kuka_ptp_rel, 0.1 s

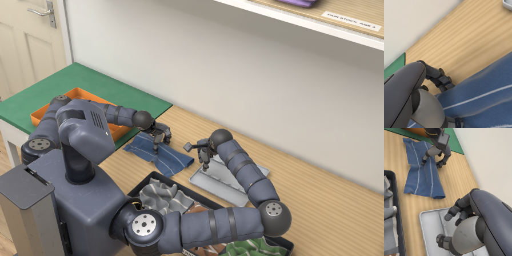R joints 104 51 -93 116 93 -57 14, 488 -107 143, 0 0 -100, 60 80 0, 14, tips 15 26 125, 15 67 125, 6 43 74, -10 40 66, -21 39 59. L joints 80 43 -86 109 46 -78 75, 575 160 19, 0 0 -100, -99 -10 0, 49, tips 15 -7 124, 24 -69 126, 6 -72 125, -10 -40 67, -22 -39 60. Torso joints 545. Camera -437 -707 1183, 64 45 -62, 61 -79 5

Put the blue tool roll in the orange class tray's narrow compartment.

R: GRIP(14.6)
L: GRIP(32.1)
L: SET_thumb({thumb_x -0.1, thumb_y -7.7, thumb_z -2.0})
L: SET_index({index_x -0.1, index_y 4.4, index_z -1.9})
L: SET_middle({middle_x 0.0, middle_y 4.1, middle_z -2.0})
L: SET_ring({ring_x 0.0, ring_y 1.0, ring_z -1.0})
L: SET_little({little_x 0.0, little_y 0.0, little_z -2.0})
